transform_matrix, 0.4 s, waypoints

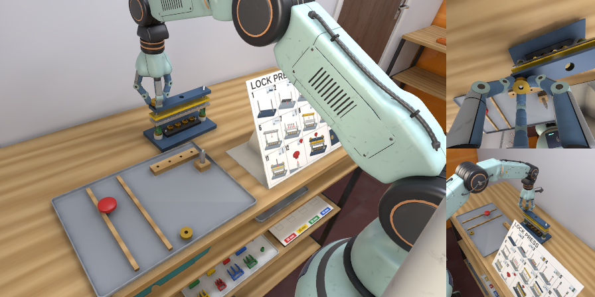R 653 89 151, 0 0 -100, -72 -69 0, 23, tips 0 -19 146, 18 11 146, -15 10 146. Base. Camera -29 428 612, 57 -52 -64, -61 -79 9
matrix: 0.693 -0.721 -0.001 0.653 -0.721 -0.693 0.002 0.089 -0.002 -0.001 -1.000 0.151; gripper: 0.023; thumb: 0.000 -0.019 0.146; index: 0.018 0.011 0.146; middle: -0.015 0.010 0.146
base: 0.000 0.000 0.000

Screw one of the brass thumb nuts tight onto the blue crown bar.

matrix: 0.383 -0.924 0.001 0.652 -0.924 -0.383 -0.001 0.089 0.001 0.000 -1.000 0.152; gripper: 0.008; thumb: 0.000 -0.008 0.141; index: 0.003 0.002 0.138; middle: -0.003 0.001 0.139
